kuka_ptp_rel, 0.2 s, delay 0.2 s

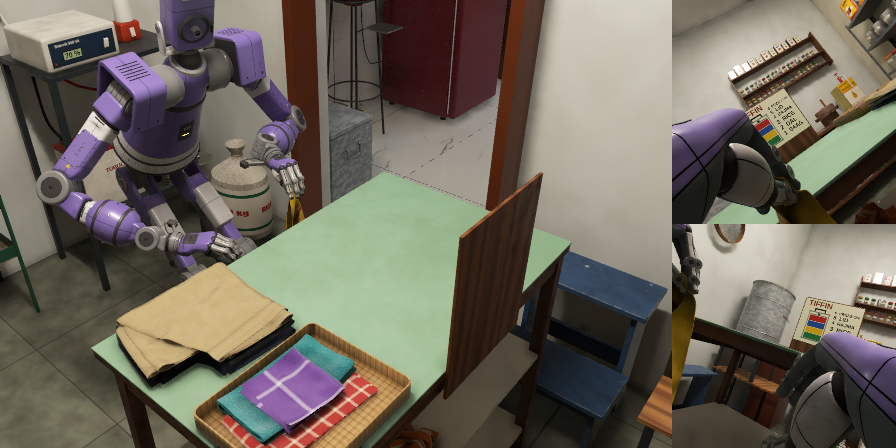R joints 7 48 -14 111 2 12 47, 429 -183 734, 51 51 -69, 70 21 68, 40, tips 15 20 124, 21 74 125, 4 74 125, -12 75 122. L joints 36 39 -50 135 139 49 -115, 454 42 839, 69 -22 -69, -65 22 -72, 0, tips 14 -44 125, 22 -51 126, 5 -51 127, -13 -47 121. Torso joints 348. Base. Camera 1616 -1067 1766, -56 63 -54, 75 66 -2

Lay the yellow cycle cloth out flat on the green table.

R: PTP_REL {A1 1.32, A2 0.44, A3 -1.79, A4 -1.62, A5 2.15, A6 1.72, A7 2.87}
R: GRIP(40.0)
L: PTP_REL {A1 2.09, A2 2.92, A3 -0.07, A4 0.50, A5 3.70, A6 -3.11, A7 0.10}
L: GRIP(0.4)
